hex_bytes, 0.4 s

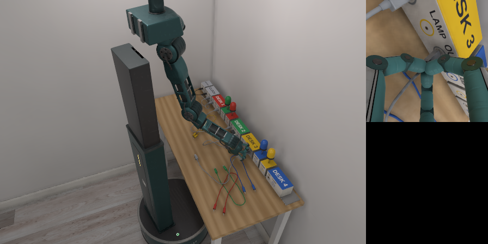R 317 1246 1099, 64 74 20, 64 -38 -67, 1, tips 0 -10 137, 4 3 135, -9 5 137. Base. Camera 1287, -3 67 74, 100 4 0

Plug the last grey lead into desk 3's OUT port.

7C57D07DE800800800DC3800800800800800800800800800800800800
